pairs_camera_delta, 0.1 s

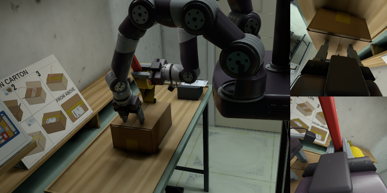R -36 -103 1288, -92 -7 39, 26 -86 44, 26. L -46 89 1264, 24 64 73, -93 -7 36, 61. Base. Camera 740, -9 -91 -41

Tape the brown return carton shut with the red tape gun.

R: position x=-4 y=+7 z=-6 rotation rx=-0.3 ry=-0.2 rz=-0.7 grip=-10 | L: position x=+2 y=+5 z=+2 rotation rx=-0.4 ry=+0.1 rz=-0.4 grip=+1 | base forward=+0 left=+0 turn_left=+0.0
